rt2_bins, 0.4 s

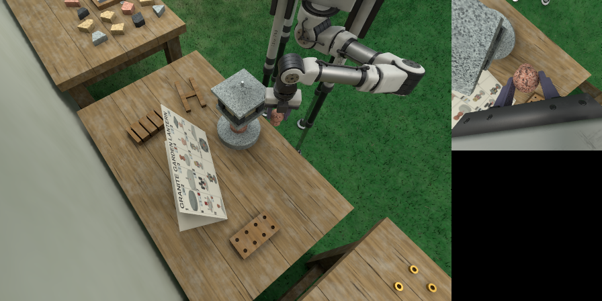R 590 -8 291, 0 1 -100, -32 95 1, 48. Base. Camera 1147 32 1042, -43 -18 -89, -39 92 0

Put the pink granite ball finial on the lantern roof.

0 112 86 185 128 128 128 166 128 128 128
